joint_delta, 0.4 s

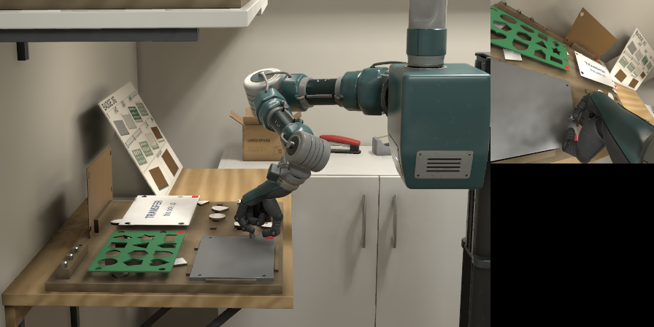R joints 86 31 -111 138 46 -106 139, 375 -68 30, 1 0 -100, 86 -51 1, 9, tips 17 29 106, 18 63 105, 6 44 74, -10 41 66, -21 39 59. Torso joints 714. Base. Camera 332 1579 571, 4 -97 -23, -100 -4 -1

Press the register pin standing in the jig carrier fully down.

R498503498498503507495503t500500500i499504506m500500500r500500500l500500500 B500500500
